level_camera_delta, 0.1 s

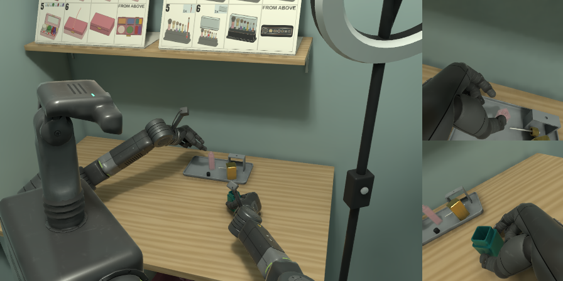R 35 788 990, -51 50 70, 81 0 59, 16, tips 16 26 124, 15 69 125, 7 45 63, -10 42 56, -22 42 51. L -67 703 1214, 70 70 14, 19 0 -98, 20, tips 15 -23 124, 15 -71 125, 6 -44 74, -10 -40 66, -22 -39 60. Base. Camera 1616, -2 49 87, 100 5 0

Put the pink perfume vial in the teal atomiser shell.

R500501500500500500485t502520494i503479494m500499500r500500500l500500500 L503510502500499501501t500500500i500500500m500500500r500500500l500500500 B500500500
